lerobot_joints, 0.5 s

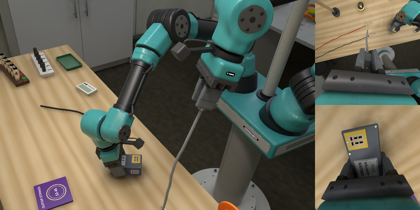R joints -22 71 67 -4 62 53, 671 62 32, -30 15 -94, 44 90 0, 60. L joints -12 10 103 -29 56 5, 574 300 448, 31 2 -95, -29 -95 -11, 17. Camera 922 701 836, -40 -68 -62, -89 46 7
{"right_j1.pos": -22.1, "right_j2.pos": 70.8, "right_j3.pos": 67.5, "right_j4.pos": -3.6, "right_j5.pos": 62.3, "right_j6.pos": 53.4, "right_grip.pos": 64, "left_j1.pos": -12.2, "left_j2.pos": 10.4, "left_j3.pos": 102.7, "left_j4.pos": -28.8, "left_j5.pos": 56.1, "left_j6.pos": 5.2, "left_grip.pos": 18}

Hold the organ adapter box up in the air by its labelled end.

{"right_j1.pos": -25.4, "right_j2.pos": 66.4, "right_j3.pos": 65.7, "right_j4.pos": 2.7, "right_j5.pos": 76.1, "right_j6.pos": 65.2, "right_grip.pos": 53, "left_j1.pos": -12.2, "left_j2.pos": 10.4, "left_j3.pos": 102.8, "left_j4.pos": -28.8, "left_j5.pos": 56.1, "left_j6.pos": 5.2, "left_grip.pos": 0}
